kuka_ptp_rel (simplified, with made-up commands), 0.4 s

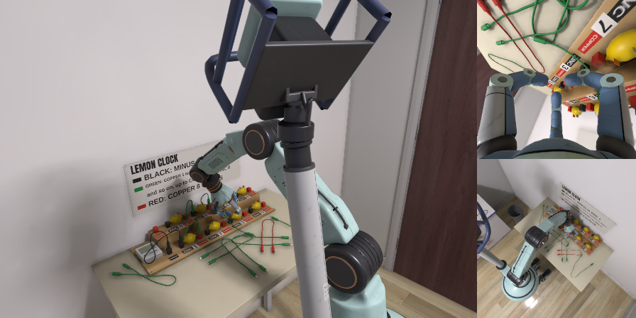R joints -5 29 86 -32 68 24, 504 -75 98, -11 -49 -86, 99 -7 -9, 29, tips 0 -22 132, 19 11 132, -19 11 132. Torso joints 195. Base. Camera -300 563 697, 72 -60 -34, -65 -76 -4

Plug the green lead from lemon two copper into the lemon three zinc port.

PTP_REL {A1 8.07, A2 10.04, A3 -12.76, A4 18.07, A5 14.36, A6 -25.14}
GRIP(28.5)
